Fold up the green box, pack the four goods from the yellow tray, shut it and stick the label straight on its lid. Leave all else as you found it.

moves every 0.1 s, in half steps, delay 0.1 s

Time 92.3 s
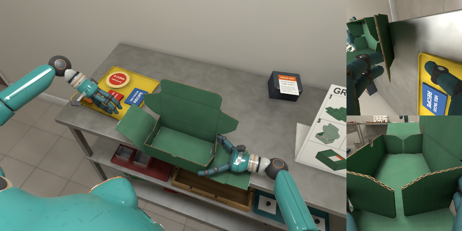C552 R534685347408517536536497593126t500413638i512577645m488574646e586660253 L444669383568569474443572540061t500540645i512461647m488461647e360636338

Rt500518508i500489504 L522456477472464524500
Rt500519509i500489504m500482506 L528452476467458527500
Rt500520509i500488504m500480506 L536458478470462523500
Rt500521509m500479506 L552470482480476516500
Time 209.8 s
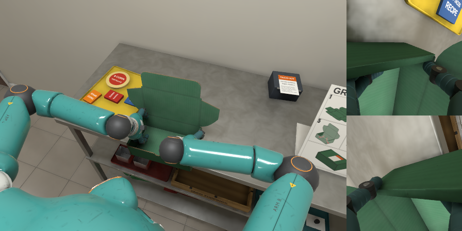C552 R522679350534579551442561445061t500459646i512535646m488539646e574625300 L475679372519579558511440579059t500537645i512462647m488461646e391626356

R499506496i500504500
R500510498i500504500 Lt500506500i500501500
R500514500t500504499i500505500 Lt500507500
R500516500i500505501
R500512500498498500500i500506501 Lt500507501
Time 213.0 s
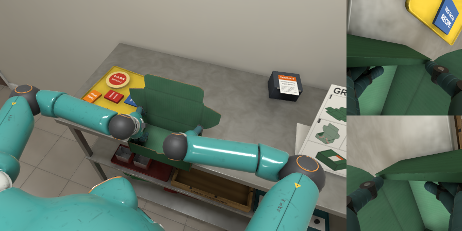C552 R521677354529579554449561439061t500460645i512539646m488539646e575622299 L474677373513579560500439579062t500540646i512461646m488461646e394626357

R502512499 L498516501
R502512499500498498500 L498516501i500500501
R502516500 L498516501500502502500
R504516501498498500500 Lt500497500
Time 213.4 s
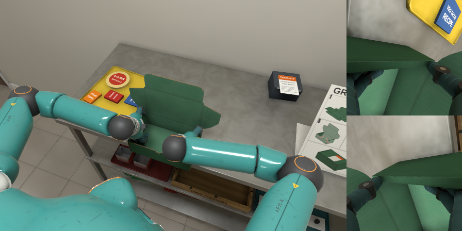C552 R521679354529578555450562439064t500458645i512538646m488539646e575623299 L474679373513578561501439579065t500543645i512461647m488461646e394627356

R504518501496498499500t500503500 Lt500495500
R504520501t500502500i500499500m500499500 L497512503t500494500
R504522501496498499500t500506500i500497500m500496500 Lt500493500
R506524501t500508501i500496500 L497514503497500503500
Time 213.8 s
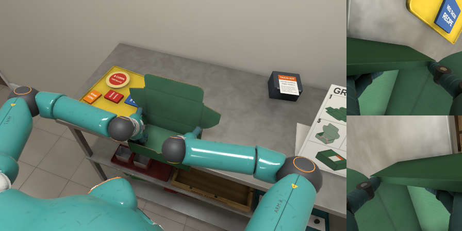C552 R521680354530578556451562439066t500455644i512537646m488538646e574624299 L474679373514578561502438578066t500544645i512461647m488461646e394627356

Rt500509501m500496500 Lt500492500
R506520501494498501500 Lt500491500
Lt500490500
R508520502 Lt500489500
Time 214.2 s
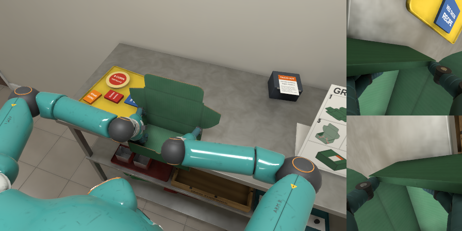C552 R521680354530577556452563439064t500454645i512535646m488534646e574624299 L474679373513578562502437578066t500544645i512461647m488461646e394627356

Lt500488500
R508514502495502503500 L499508506494500501500t500487500
R505502503497504505500t500509501i500499500m500501500 L499500504494496499500i500499499
R505490503496508507500t500508501 L500494502495492497500t500487500
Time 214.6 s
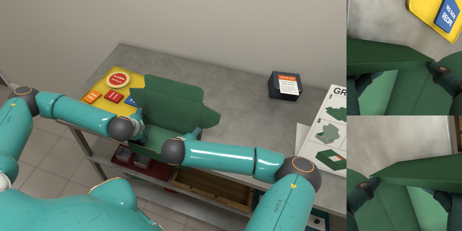C552 R521680354530577556451563439063t500454645i512536647m488534646e574624299 L474679373513578561501438578065t500542645i512460647m488461646e394627356

R503480505498510508500t500506500m500502500 L502488500495492495500
R503480503499504504500t500503500i500501500 L498488500496498499500i500501500
R504486499495490495500t500503500i500502500m500502500 L494494501500510508500
R513496507494482490500t500499500i500504500m500504500 L500498510501516513500t500497499
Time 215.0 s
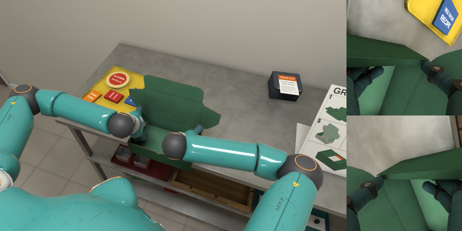C552 R522676354529578555448561441058t500461645i512536647m488535646e575623300 L474676373513579560499439580055t500533646i512460646m488461646e394626357

R526502529496488493500t500499500 L515502532t500501499
R540504545 L527502550t500507500i500503500
R545504552 L531502557t500508500i500504500
R545504552i500497500 L531502557t500507500i500505500
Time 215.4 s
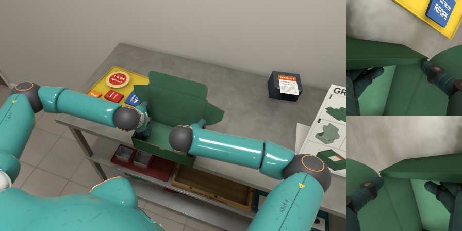C552 R526676361528579555454561436063t500460645i512542647m488539646e577620298 L478676380513579560505439579058t500535645i512458646m488461646e396624358

R543504552 L529502557t500504500i500506500
R544502554499498498500i500496500 L532502555501500502500
R544504554i500495500 L531502557i500506500
R545504552 L532502555i500506500
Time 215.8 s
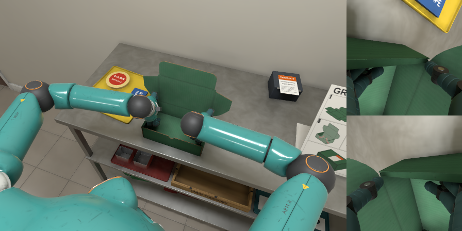C552 R534676372528579555454561435063t500460645i512541647m488539646e578618297 L486676391513579560505439579062t500540645i512459647m488461646e403624358

R545504552i500495500 L531502557501500502500i500506500
R537502544i500495500 L524502547
R523502522 L508502527
R511502507502504500500 L500502510502496499500i500505500
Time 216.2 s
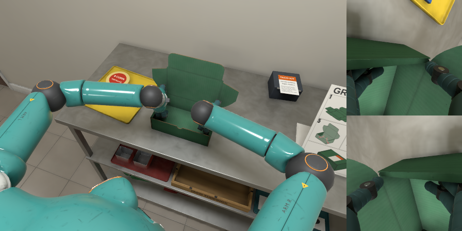C552 R541676382528579554454561435062t500460645i512539647m488539646e577618298 L493676400513579560505440579062t500540645i512461647m488461646e411623359

R502502500504514507500i500496500 L500502502500486492500
R498504500506516510500 L502502500498482489500
L502500500
R498502500501502502500 L502500499500498498500i500500499
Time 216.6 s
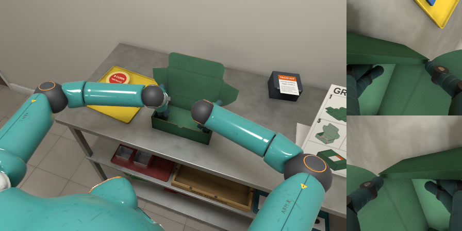C552 R541676382528579555446560442060t500460645i512536647m488539646e577619298 L494676401512579560495440580060t500540645i512465647m488461646e412625359

Ri500502500 Li500497500
Ri500503500 Li500496500
L500502500
L500502500i500498500
R502502499 L500502498
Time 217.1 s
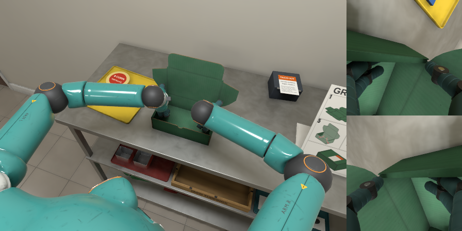C552 R541676382528579555445560442061t500460645i512538647m488539646e577619298 L494676400512579561495440580061t500540645i512462647m488461646e412625359

R503500497 L503502495 B502502500
R506500493 L506502491 B503504500
R507502489 L509502490 B504506500
R510502486 L509502488 B505507500
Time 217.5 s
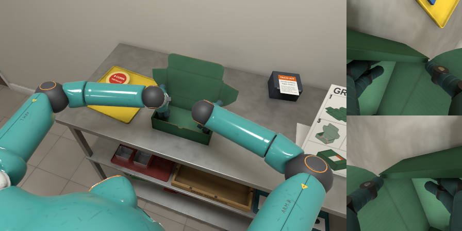C552 R541676382528579555445560442061t500460645i512538647m488539646e577619298 L494677400512579561494440580062t500540645i512461647m488461646e412625359

R513500482 L513500482 B506508500
R513502481 L513500481 B507509501
R515502479 L515500479 B508510501
R516500477 L516500477 B509511500
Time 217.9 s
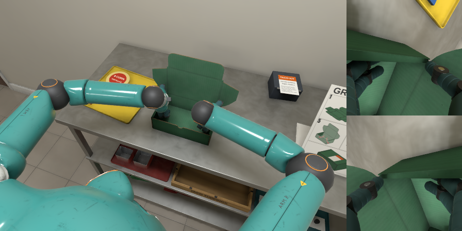C552 R541676382528579555445560442061t500460645i512538647m488539646e578619298 L494676400512579561494440580062t500540645i512461647m488461646e412626363

R518500476e519488482 L518500476 B510512500
R519502474 L519500474 B510512501
R519500472 L519502472 B510512501
R519500472 L519502472 B510513500
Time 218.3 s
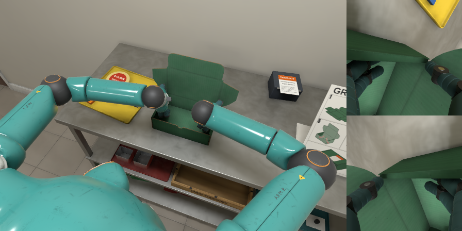C552 R541676382528579555446560442061t500460645i512538647m488539646e579617300 L494676400512579561494440580062t500540645i512461647m488461646e412626368

R519500472 L519500474 B510513500
R519502474 L516500475 B509512500
R518502476 L516502475 B509512501
R516500475 L519502474 B509512501
